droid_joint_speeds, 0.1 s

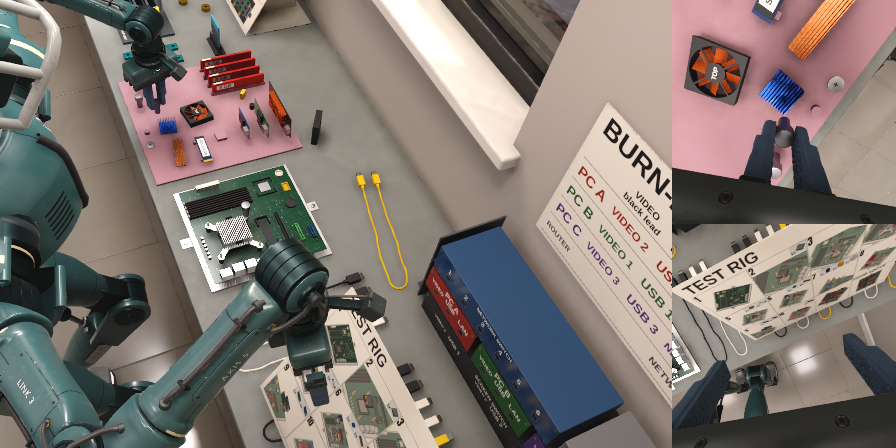R joints 121 65 -87 89 98 -113 28, 446 -401 362, 18 -1 -98, -4 -100 0, 110. L joints 81 96 -92 127 84 -81 -32, 301 404 73, 0 0 -100, -89 -45 0, 17. Torso joints 320. Base. Camera 296 -757 1170, 23 55 -80, 96 -25 11

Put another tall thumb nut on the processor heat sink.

[0.00, 0.00, 0.00, 0.00, 0.00, 0.00, 0.00, 0.00, 0.07, -0.70, 0.26, 0.31, 0.11, -0.34, 2.48, 1.00, 0.000, 0.000, 0.000, 0.00]
